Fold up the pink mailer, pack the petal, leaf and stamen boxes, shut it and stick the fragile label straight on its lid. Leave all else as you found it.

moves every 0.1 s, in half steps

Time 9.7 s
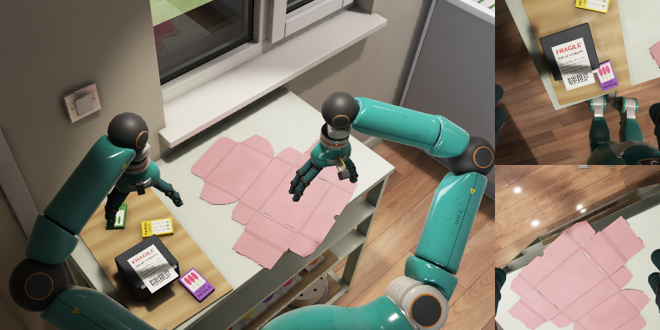C548 R549737448499600500405500469126t500425646i512574647m488574647e619702438 L449731425499600501595500531126t500575645i512426647m488426647e416703364

hold
B500499500
B501497502
B501494503
B502491505
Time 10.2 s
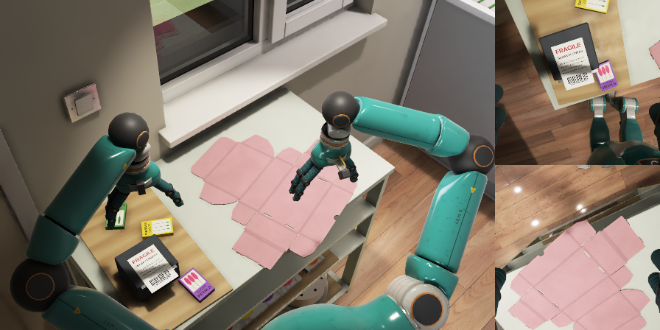C548 R550737449500600500405500469126t500425646i512574647m488574647e620702439 L449731425499600501595500532126t500575645i512426647m488426647e417703365

B502488506
B503485508
B504482509
B504479511
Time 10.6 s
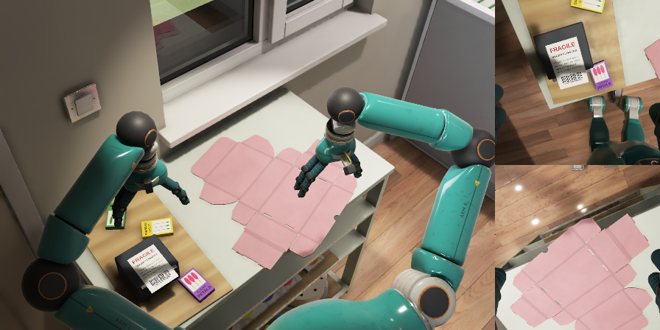C548 R553737452499600500406500467126t500425646i512574647m488574647e623702444 L453731426499600501594500534126t500575645i512426647m488426647e422703365

B504477512
B505475513
B506472514
B506470516
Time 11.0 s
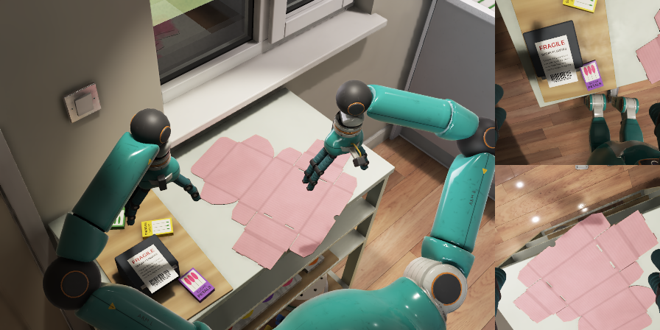C548 R558737458500600500407500463126t500425646i512574647m488574647e629702453 L459731428499600501593500538126t500575645i512426647m488426647e431703366

B506469517
B507467517
B507466518
B507464518
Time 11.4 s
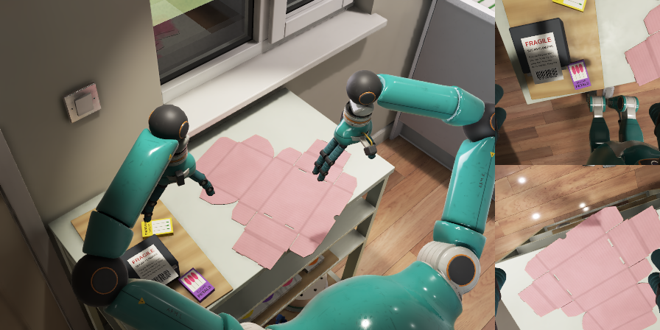C548 R564737466499600500409500458126t500425646i512574647m488574647e635702465 L468731431499600501590500543126t500575645i512426647m488426647e442703367

B508463519
B508462520
B508462520
B508462520
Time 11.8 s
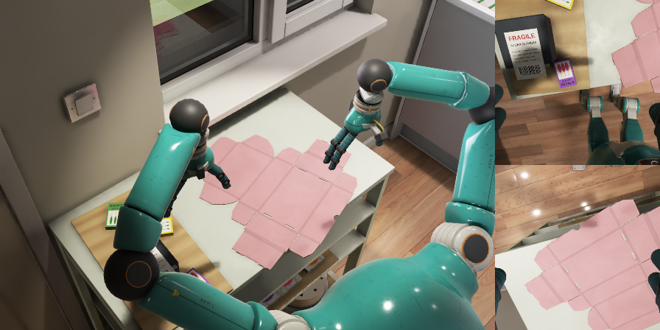C548 R571737477499600500412500453126t500425646i512574647m488574647e642702480 L477731435499600501588500548126t500575645i512426647m488426647e455703370

B508462520
B508462520
B508462520
B508462519
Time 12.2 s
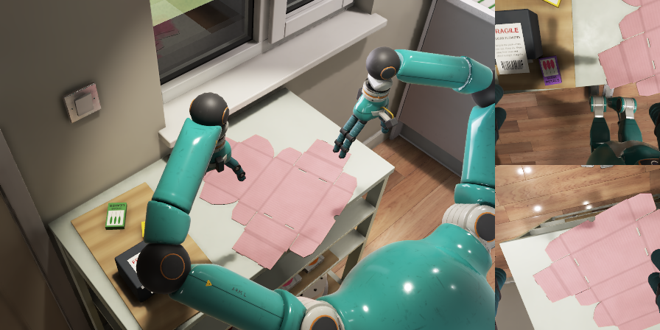C548 R578737487499600500415500447126t500425646i512574647m488574647e648702494 L486731440499600500585500553126t500575645i512426647m488426647e469703373

B507463519
B507465519
B507466518
B507468517
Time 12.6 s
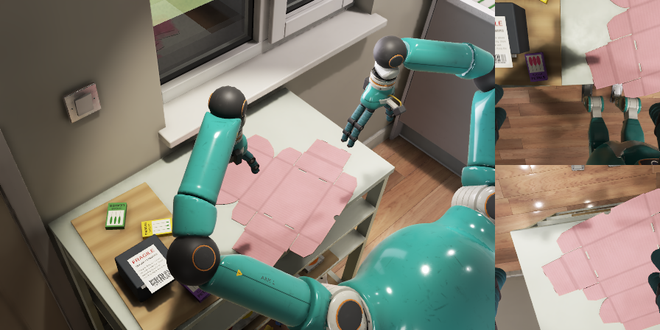C548 R583737497499600500418500442126t500425646i512574647m488574647e653702509 L494731445499600500581500558126t500575645i512426647m488426647e481703377

B506470516
B506471515
B506473514
B505476512
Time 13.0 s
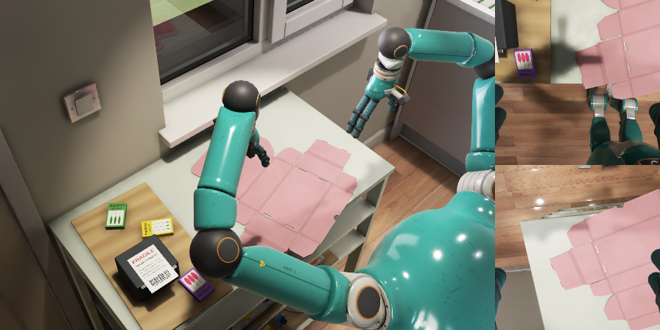C548 R587737506499600500421499439126t500425646i512574647m488574647e656702520 L501731449499600500578500562126t500575645i512426647m488426647e490703381

B504478511
B504480510
B503483509
B502486507
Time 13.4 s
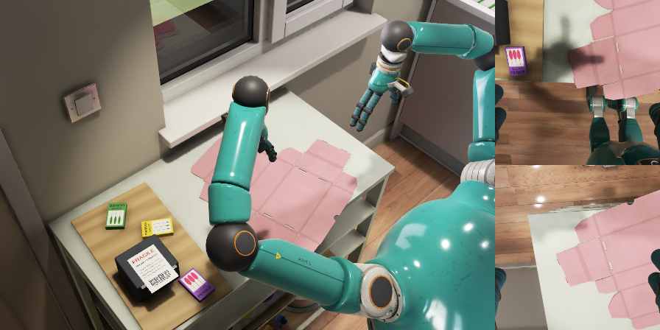C548 R590737512499600500423499436126t500425646i512574647m488574647e658702528 L505731453499600500576500564126t500575645i512426647m488426647e497703384

B502489506
B502492504
B501495503
hold
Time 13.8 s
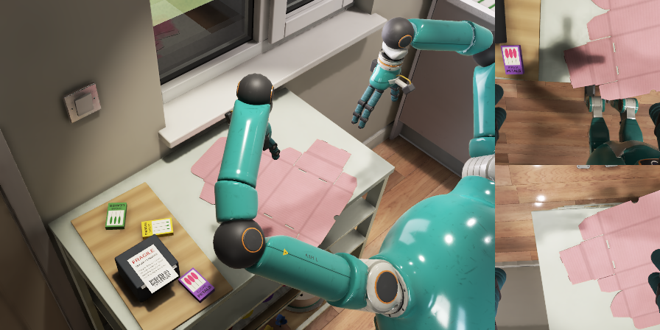C548 R590737514499600500424499435126t500425646i512574647m488574647e659702532 L507731454499600500576500565126t500575645i512426647m488426647e500703385

hold
hold
hold
hold
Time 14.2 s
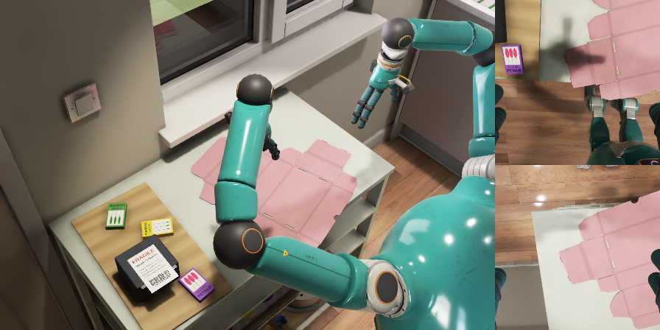C548 R590737514499600500424500435126t500425646i512574647m488574647e659702532 L507731454499600500576500566126t500575645i512426647m488426647e500703385

hold
hold
hold
R501490498e490512512 L501490498e490508508
R501474498e478518524 L501472498502500501500e482510517
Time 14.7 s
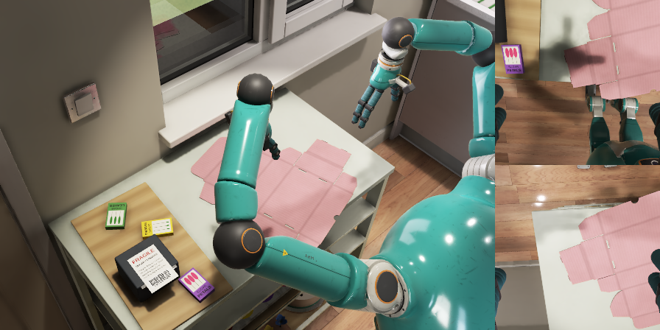C548 R591736514499600500424499435126t500425646i512574647m488574647e658703533 L507730453499600500576500566126t500575645i512426647m488426647e499703386

R500458500502500501500e472512525 L500458500e488492516
R501448498e469502518 L501448498e499468509
R501448498e476490511 L502448497e505458503
R501456498e489476502 L501456498e506458499
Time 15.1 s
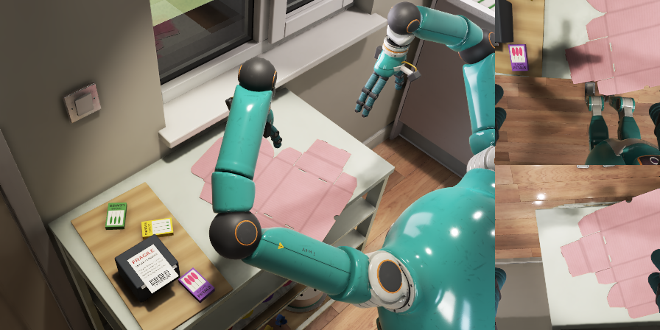C548 R591725514499600501424500435126t500425646i512574647m488574647e652703537 L507719453499600501575500566126t500575645i512426647m488426647e498698388

R500460500500500500500e498466496 L500460500e506458499
R499464502e503464495 L499464502e506460499
R498478503498500499500e506466494 L498476503e504464498
R496496502e506482499 L497496505498500499500e501480498
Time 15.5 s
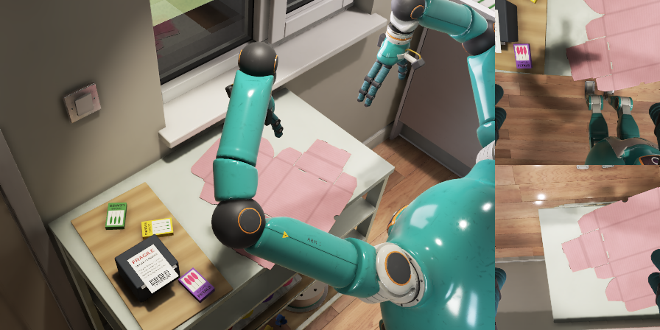C548 R591717514499600501424499435126t500425646i512574647m488574647e652695536 L507711453499600501576500565126t500575645i512426647m488426647e499689388

R496504502498500499500
R499504502
hold
L501496498
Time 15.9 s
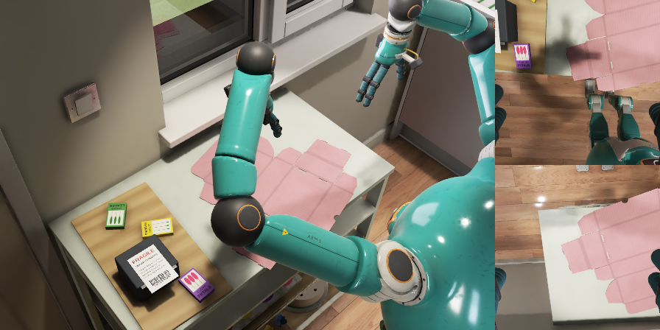C548 R590718514500600500424499435126t500425646i512574647m488574647e652695536 L507712454500600500576500565126t500575645i512426647m488426647e499689388

hold
Rt500496498i500504498m500504498
Rt500487492i500514493m500514493
Rt500479486i500522487m500522487
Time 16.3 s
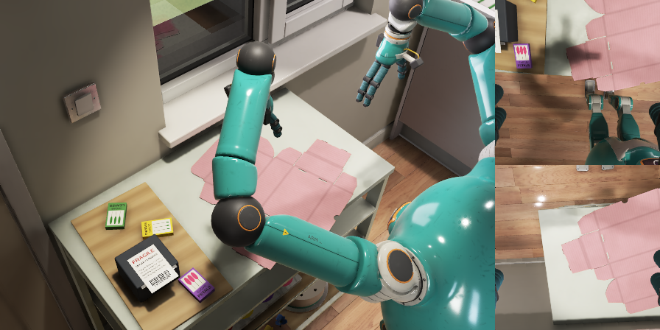C548 R590718514499600500424499435126t500421643i512578645m488578645e652695536 L507712454499600500576500565126t500575645i512426647m488426647e499689388

Rt500478483i500524484m500524484
Rt500484486
hold
hold
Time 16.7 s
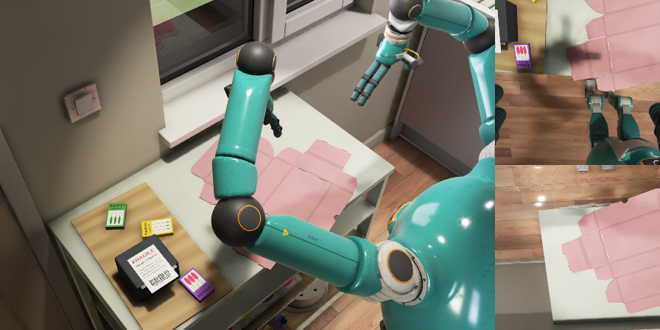C548 R590718514499600500424499435126t500399626i512601630m488601630e652695536 L507712454499600500576500565126t500575645i512426647m488426647e499689388

Rt500499499
Ri500501499m500501499
Lt500504498i500496498m500496498
Lt500513492i500487493m500487493
Lt500521485i500478487m500478487
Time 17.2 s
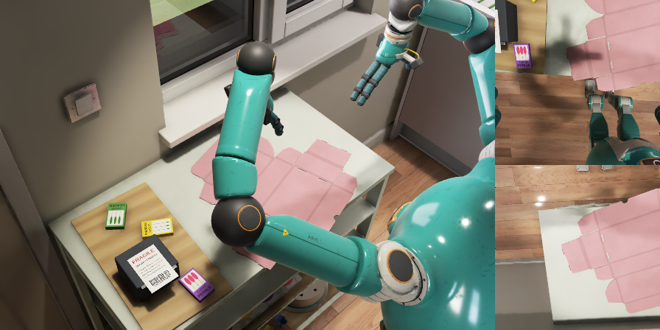C548 R590718514499600500424499435126t500399626i512602629m488602629e652695536 L507712454499600500576500565126t500583641i512419643m488419643e499689388

Lt500523482i500476484m500476484
hold
hold
Li500496497m500496497
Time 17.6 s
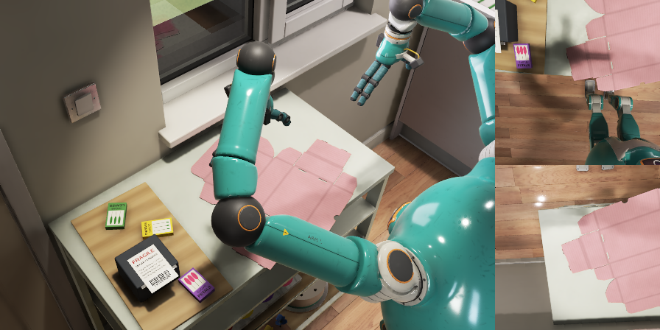C548 R590718514499600500424499435126t500398626i512602629m488602629e652695536 L507712454499600500576500565126t500602626i512398629m488398629e499689388

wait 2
L502500501
L503502502501500498500
L507504504502500497500
L509504508502500497500
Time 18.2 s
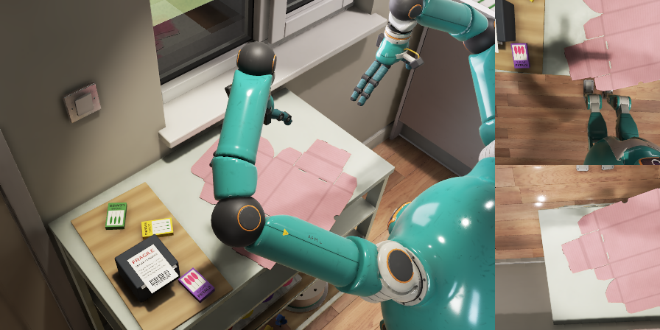C548 R590718514499600500424499435126t500399626i512602629m488602629e652695536 L508712454501600501576499565126t500602625i512397629m488397629e499689388

L514506511502500494500
L520508513504500491500e492514512
L524510515505502489500e491518511
L527512517504502486500e492516512
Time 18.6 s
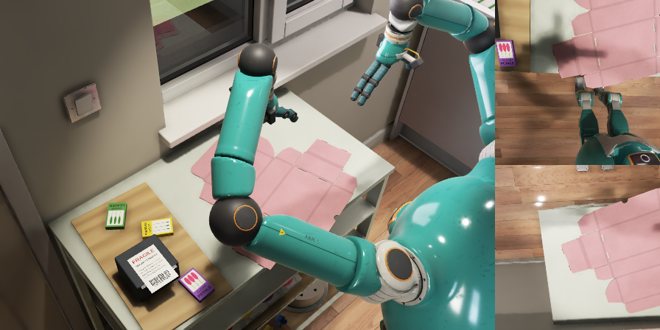C548 R590718514499600500424499435126t500398626i512602629m488602629e652695536 L512714457507600503576493565126t500602625i512397629m488397629e498691390

L531512518504500483500e492516512
L536512518505500482500e491520513
L540510519506500480500e491522513
L543510518505498477500e490526512
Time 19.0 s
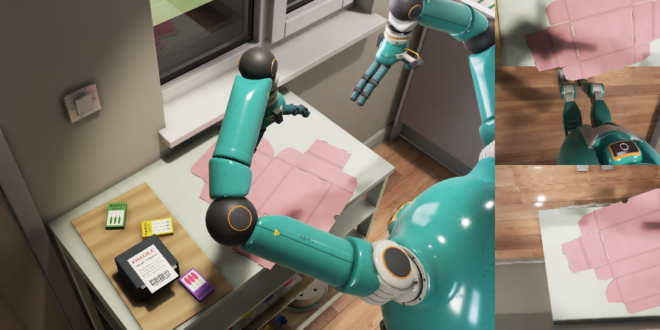C548 R590718514499600500424499435126t500398626i512602629m488602629e652695536 L520717462520598507574480564126t500602625i512397629m488397629e496695393

L547508519505498474500e489530514
L550506518504498472500e489532514
L551504516503498469500e489534517
L553500513503498466500e489538514
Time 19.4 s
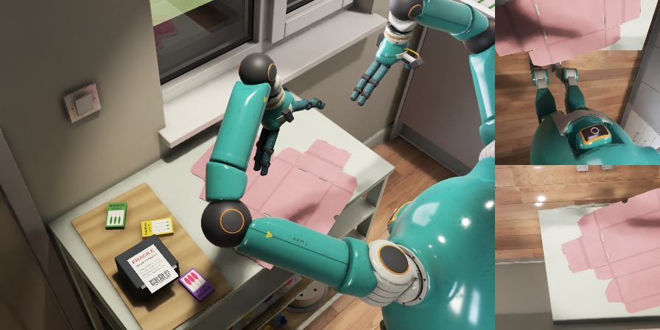C548 R590718514499600500424499435126t500398626i512602629m488602629e652695536 L532718466540591511567463564126t500602625i512397629m488397629e493702396

L554496508500496462500e488542511
L553490506500494460500e486546510
L550484504499494457500e489552510
L545476500497494453500e489556510
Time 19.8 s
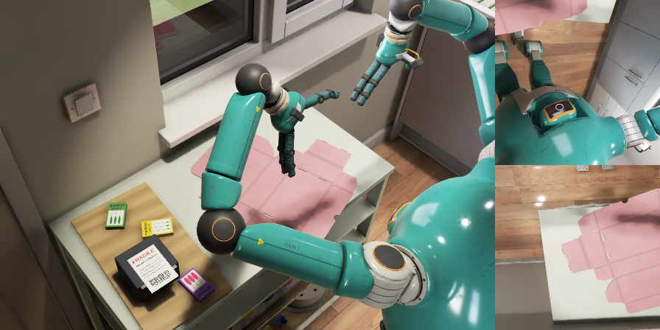C548 R590718514499600500424499435126t500398626i512602629m488602629e652695536 L544715467565575513550444566126t500602625i512397629m488397629e491712398

L541470495495494452500e491556503
L534466491492494450500e492560502
L525456487491494447500e494564498
L514452483489494443500e494570494
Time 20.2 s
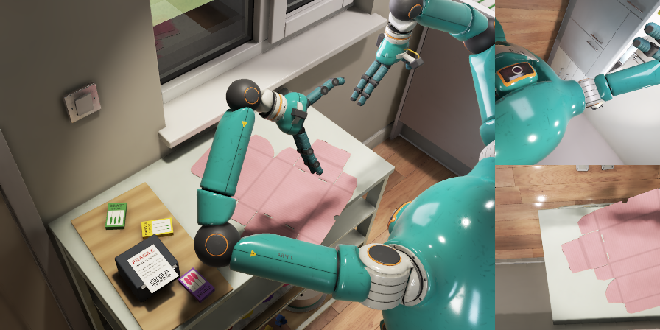C548 R590718514499600500424499435126t500398626i512602629m488602629e652695536 L552707466588545514523434571126t500602625i512397629m488397629e489726399

L502446478487494442500e497572491
L490448475486496441500e500578488
L484450473482500439500e504580486
L480462473479506437500e510586485
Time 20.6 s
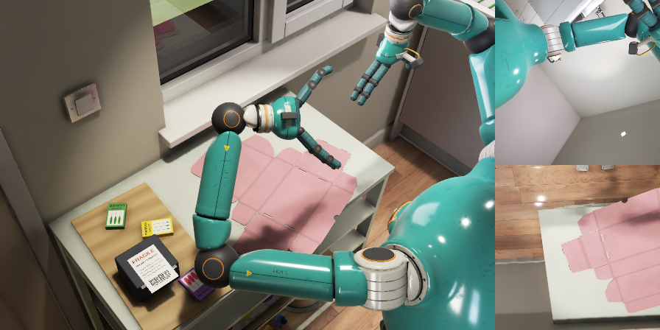C548 R590717514499600500424499435126t500398626i512602629m488602629e652695536 L551694460599503514491439579126t500602625i512397629m488397629e489742396

L470472473477510433500e515592484
L456466476477510428500e522592481
L446448492482504424500e522580484
L445430512489494429500e516550494
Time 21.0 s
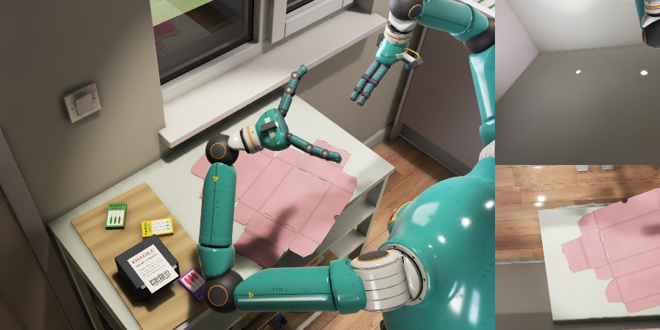C548 R590718514499600500424499435126t500398626i512602629m488602629e652695536 L542684455587453513468464588126t500602625i512397629m488397629e493761392

L446430532489486436500e512530500
L444440543485484443500e509520504
L438456548478482445500e509520504
L437472554474482448500e508520503
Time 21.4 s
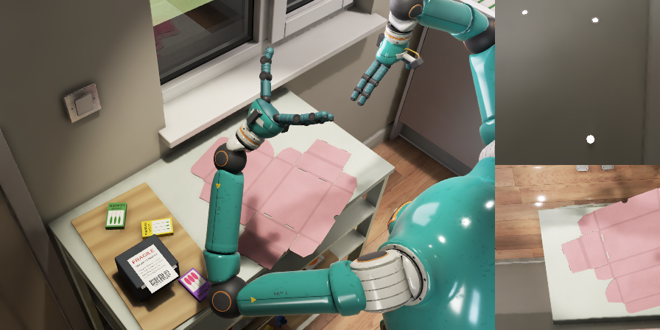C548 R590718514499600500424499435126t500398626i512602629m488602629e652695536 L528669464556422529448494585126t500602625i512397629m488397629e495766392

L438490560468484451500e508518503
L443510566460488455500e509520504
L451526569457490460500e509518504
L461538568455490466500
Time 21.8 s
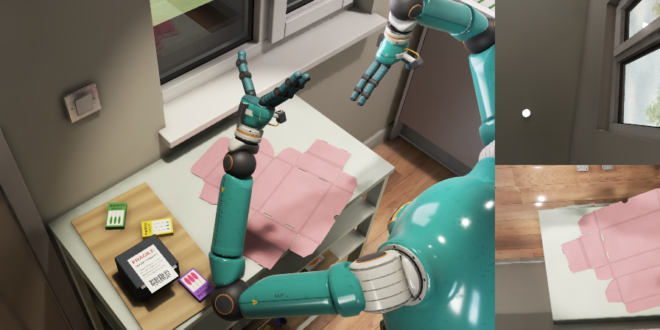C548 R590718514499600500424499435126t500398626i512602629m488602629e652695536 L514670479524420555445536575126t500602625i512397629m488397629e497770392

L475544565451490476500
L488550559451492483500e500500507
L501556553450494489500e501500513
L515566547447498494500e500496512
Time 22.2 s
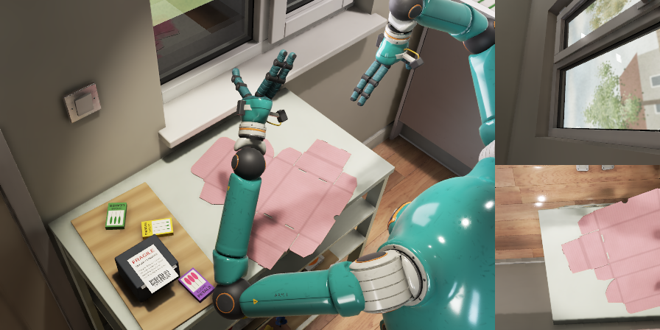C548 R590718514499600500424499435126t500398626i512602629m488602629e652695536 L511682493509443582449568553126t500602625i512397629m488397629e497770394

L524572537445502500500e499492509
L532580528446506506500e499494509
L540584516447510509500e497492508
L544588505446512513500e497492508
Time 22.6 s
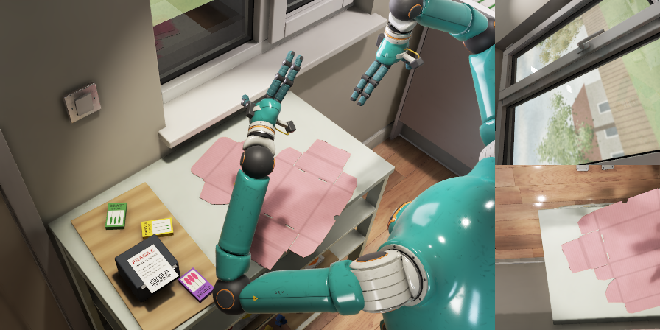C548 R590718514499600500424499435126t500398626i512602629m488602629e652695536 L518700500514480597448582524126t500602625i512397629m488397629e497770396

L546582491447514516500e496486509
L547582483445514515500e490476508
L544594483438510501500e482462503
L534604491433500478500e479454496
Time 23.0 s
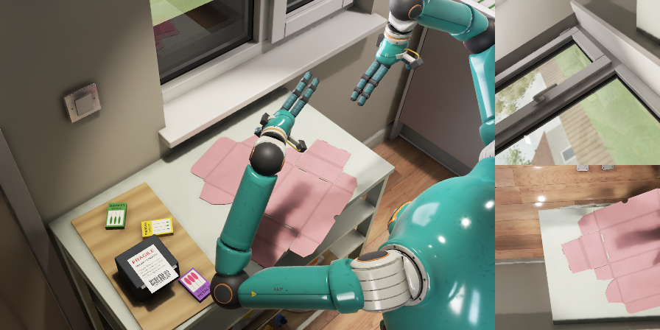C548 R590718514499600500424499435126t500398626i512602629m488602629e652695536 L528721497523523594444582494126t500602625i512397629m488397629e495765397

L522602495436488466500e480454490
L510598488441480467500e483456486
L501594479443474470500e485460483
L494590472446470473500e486460484
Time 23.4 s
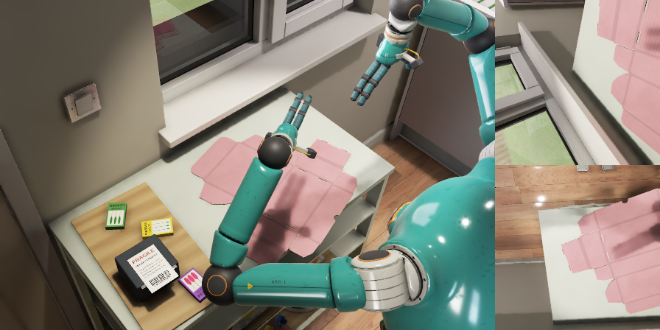C548 R590718514499600500424499435126t500398626i512602629m488602629e652695536 L532744494522558579469581450126t500602625i512397629m488397629e491756395

L488584466449466476500e487462482
L483582463452462479500e491466485
L479572458454460482500e491466485
L475568453456458484500e494468484
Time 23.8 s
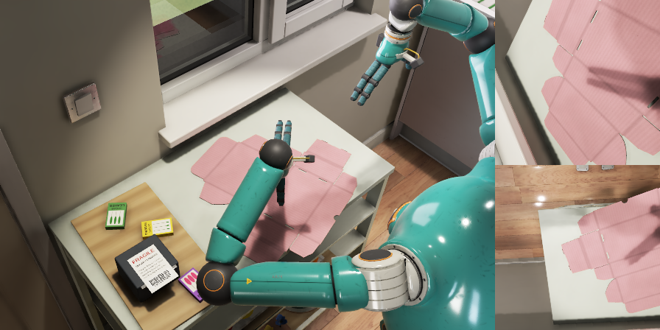C548 R590718514499600500424499435126t500398626i512602629m488602629e652695536 L528763485515580558501559419126t500602625i512397629m488397629e489748391

L475560451458458487500e494470484
L474554448463458491500e495470485
L474550448465458492500e495474485
L473542449467458496500e497476486
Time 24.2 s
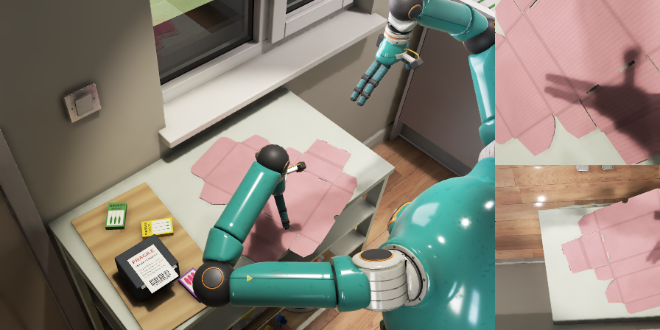C548 R590718514499600500424499435126t500398626i512602629m488602629e652695536 L522776474507593536533532411126t500602625i512397629m488397629e488742387

L473536449471460498500e499476487
L476534452473462497500e499480487
L480530457475464498500e498482489
L485522464481468500500e500482493
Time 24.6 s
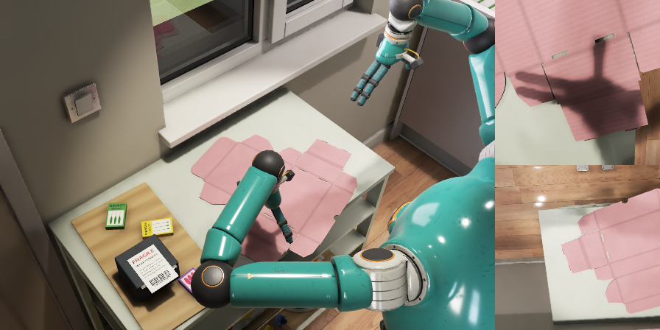C548 R590718514499600500424499435126t500398626i512602629m488602629e652695536 L517783463502599517559513421126t500602625i512397629m488397629e488737384

L488520471484470499500e499484494
L493518477487474499500e500486500
L495514482488476500500e498488499
L494512487493480500500e502488501
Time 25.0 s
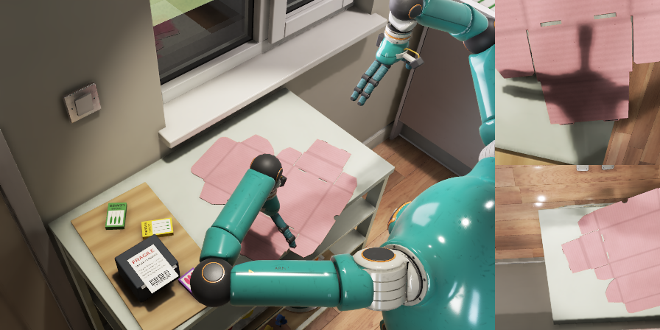C548 R590718514499600500424499435126t500398626i512602629m488602629e652695536 L515787457500600507575505434126t500602625i512397629m488397629e488734383

L496512488493482500500e500492500
L497508491493484500500e498492499
L497510491494488501500e501496503
L497504493497492501500e502496501
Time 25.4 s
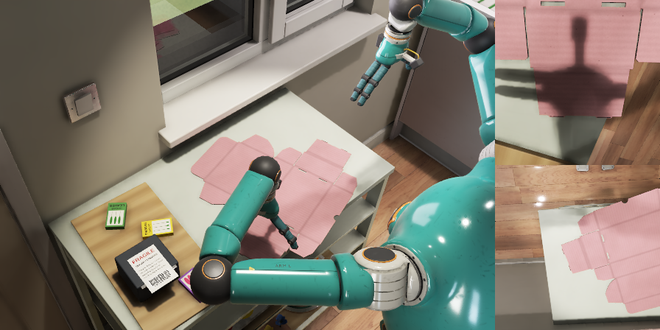C548 R590718514499600500424499435126t500398626i512602629m488602629e652695536 L514790454499600502582502443126t500602625i512397629m488397629e488732383

L499504494498494499500
L499504497498496499500
L500500500
hold
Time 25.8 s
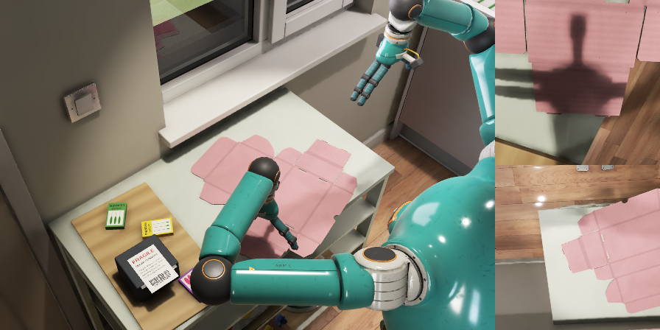C548 R590718514499600500424499435126t500398626i512602629m488602629e652695536 L514790454499600500584501446126t500602625i512397629m488397629e488732383

hold
hold
R491532511500516500500e507500500
R480562520500532500500e517498499
R478574524500536500500e514500500
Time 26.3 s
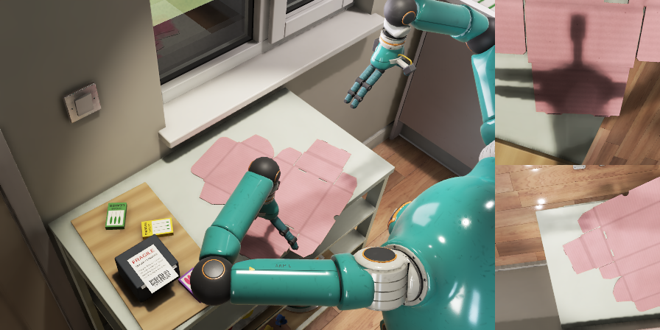C548 R588725516500600500417500445126t500398626i512601629m488602629e654695536 L514790454500600500584501446126t500602625i512397629m488397629e488732383

R480572523500536500500
R479572522500536500500
R478572524502536501500
R478572524502536501500
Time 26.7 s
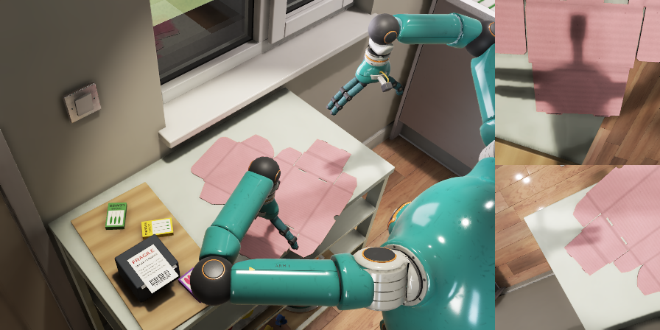C548 R583741521500600500405500470126t500398626i512602629m488602629e654699538 L514790454499600501584501446126t500602625i512397629m488397629e488732383

R479572522499538502500
R479572522499538502500e490524508
R478572524500536500500
R478572524502536501500
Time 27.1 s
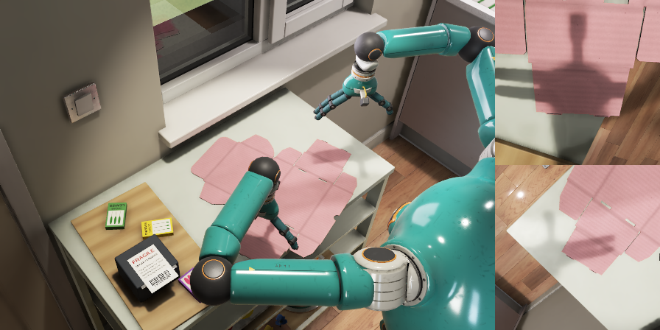C548 R578757527500600500400500498126t500398626i512601629m488602629e651705540 L514790454499600500584501446126t500602625i512397629m488397629e488732383

R479572522502536501500
R479572522500536500500
R479572522500536500500
R479572522500536500500
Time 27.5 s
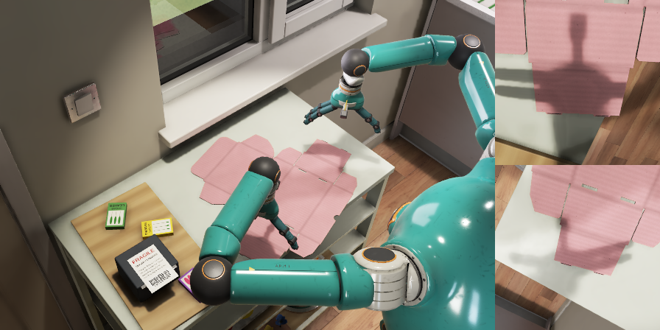C548 R573773532500600500404500526126t500398626i512601629m488602629e647712541 L514790454499600501584501446126t500602625i512397629m488397629e488732383

R479572522500536500500
R478572524502536501500
R479568522502534501500
R487542513501520503500
